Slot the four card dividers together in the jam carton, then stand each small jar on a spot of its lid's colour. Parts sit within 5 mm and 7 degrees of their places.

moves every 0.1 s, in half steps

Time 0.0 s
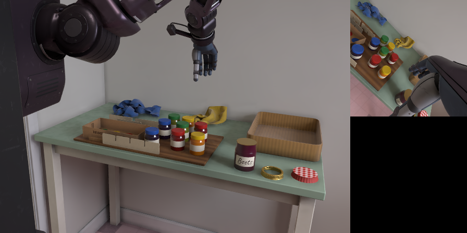C518 R520545485500600500526500597080t513490603i518589604m503590605r489590602l476588586e522466406

R498502500
hold
Ri501500500r500491501l500498501
Rm501500500r500464495l502480506
Ri502500500m502500500r502446473l505455497
Rr502455456l506448474
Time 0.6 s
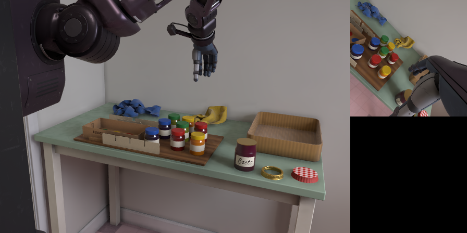C518 R520545485500600500526500597080t513490603i519589604m504590605r489555597l478567591e522466406

Rl504465460
Rr501496480
Rl500499486
Rr500500498l501500498
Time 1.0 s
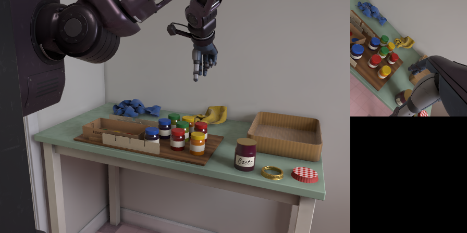C518 R520545485500600500526500597080t513489603i520589604m505590605r492533559l482532552e522466406

R498496500r500501496l500501498
R498484500r500501497e500482500
R498468500e500466500
R496452501r500500499e498450500
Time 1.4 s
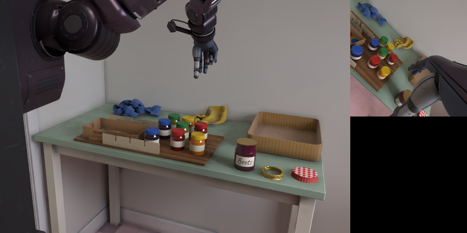C518 R520542485500600500526500597080t513489603i520589604m505590605r492534556l482533551e522463406

R496444499e495446497
R498442500e495446497
R498450500e500450498
R498454500e500452500
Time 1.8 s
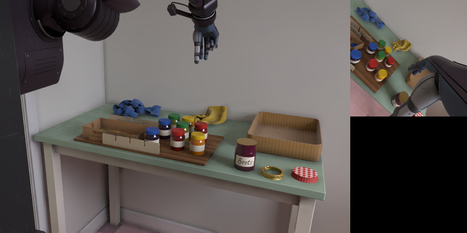C518 R520531485500600500526500597080t513489603i520589604m505590605r492534556l482533550e521453406

R498456500e500454500
R498456500e500454500
R498456500e502454500
R498464500e505458503
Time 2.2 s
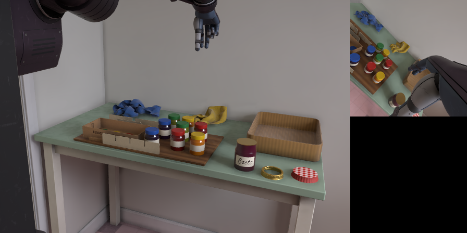C518 R520523485500600500526500597080t513489603i520589604m505590605r492534556l482533550e522444406

R498478500e507472504
Re505488503
hold
hold
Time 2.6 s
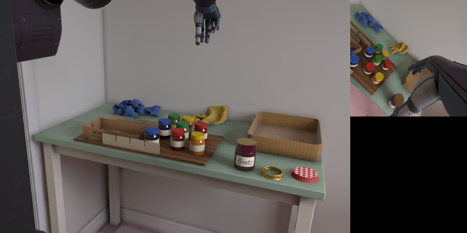C518 R520520485500600500526500597080t513489603i520589604m505590605r492534556l482533550e523441406

hold
hold
B501501500
B507503500
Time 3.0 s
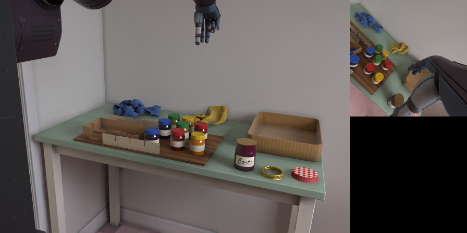C518 R520520485500600500526500597080t513489603i520589604m505590605r492534556l482533550e522441406

R496502501 B518508500
B530513500
B540518500
B549522500
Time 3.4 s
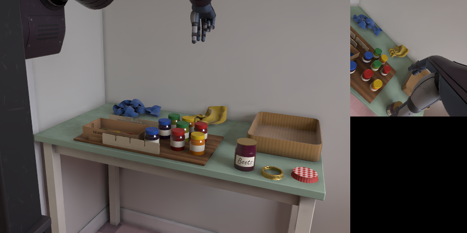C518 R518520499500600500526500597080t513489603i520589604m505590605r492534556l482533550e521441418

B556525500
B560527501
B563528501
B563528500
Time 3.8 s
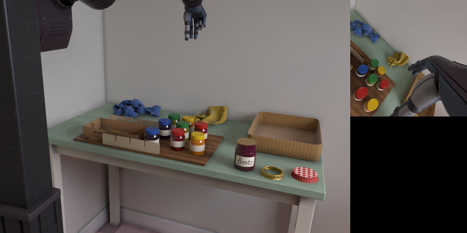C518 R513520526500600500526500597080t513489603i520589604m505590605r492534556l482533550e516441444

B562527500
B556525500
B549522501
B541518500
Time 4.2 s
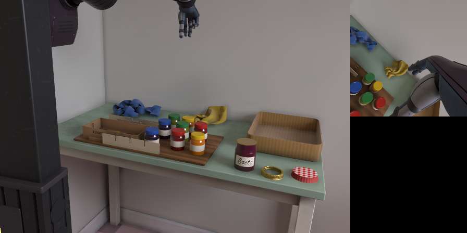C518 R509520551500600500526500597080t513489603i520589604m505590605r492534556l482533550e512441469

B531514500
B520509500
hold
hold
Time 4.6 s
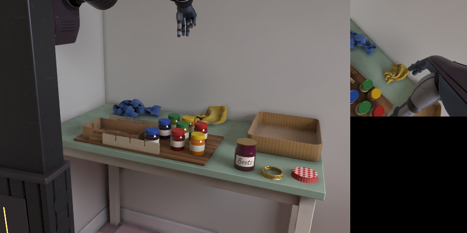C518 R508520559500600499526500597080t513489603i520589604m505590605r492534556l482533550e511441479

hold
hold
hold
hold
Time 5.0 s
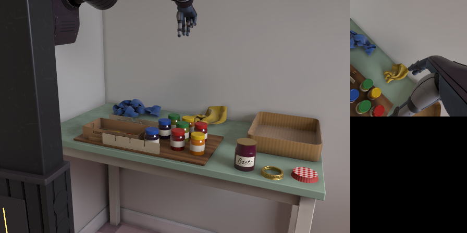C518 R508520558500600500526500597080t513489603i520589604m505590605r492534556l482533550e511441479

hold
hold
hold
R500504500
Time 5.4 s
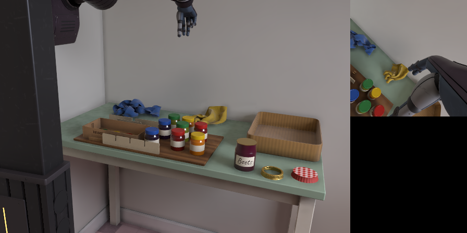C518 R508520558500600500526500597080t513489603i520589604m505590605r492534556l482533550e511441479

R503512495
R511524487500500498500e518522489
R517538479498498499500e528538481
R524550473497498497500e535552475
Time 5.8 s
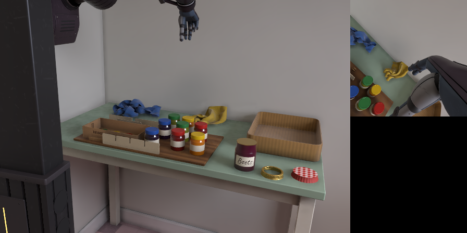C518 R511525555501600499525501597080t513489603i520589604m505590605r492534556l482533550e514444477

R525564467497498497500e538564470
R523578461497498497500e541578465
R518592456497496497500e543594458
R512602456499494496500e540612455
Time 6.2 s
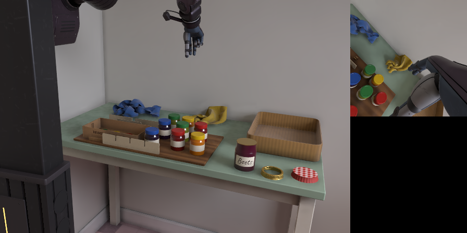C518 R516539548503600497523502597080t513489603i520589604m505590605r492534556l482533550e521458471

R501610456499494496500e534624454
R487616458501494496500e523634453
R471620460503494495500e512644451
R454618466505494495500e497650455
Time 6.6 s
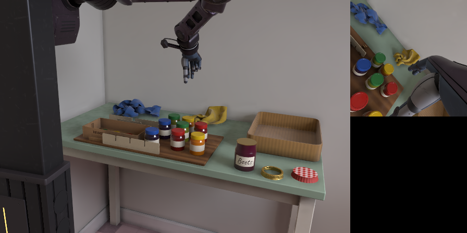C518 R513561540506600499519500598080t513489603i520589604m505590605r492534556l482533550e526483462

R437612473507496496500e483654457
R423606480511496495500e467656459
R412594487514498497500
R402578498516500496500
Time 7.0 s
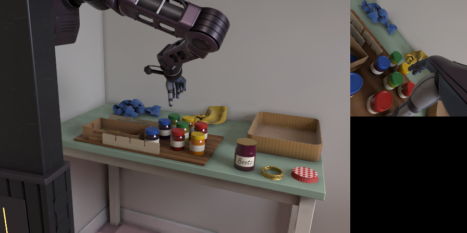C518 R500580537508600506517493598080t513489603i520589604m505590605r492534556l482533550e521512454

R396562506518502498500
R391548511520504497500
R396530514520506499500
R402516519518508499500
